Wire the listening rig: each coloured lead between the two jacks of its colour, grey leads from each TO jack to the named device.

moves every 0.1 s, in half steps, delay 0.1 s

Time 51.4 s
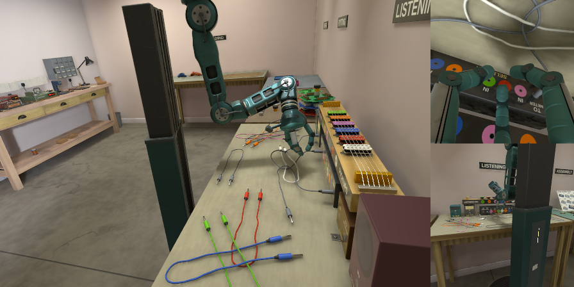C522 R569602457525596485553499585027t500478652i519511652m482511652e502565488

R450504370509550507500
R450504370506550506500
R452504369506550506500
R452504369504550506500
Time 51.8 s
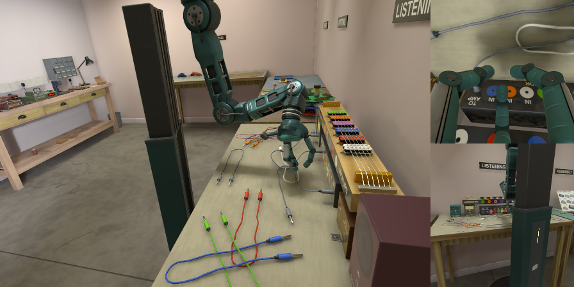C522 R559603431516598485579497561027t500478652i519511652m481511652e508563481

R452504371504550506500
R454502379502546506500
R464500404500536506500
R475500434500526504500
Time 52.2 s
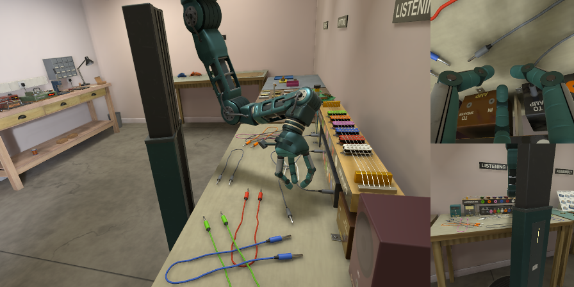C522 R549604407507599485594498533027t500478652i519511652m481511652e515559467

R488500469
R497500490
R500500500498500502500
hold
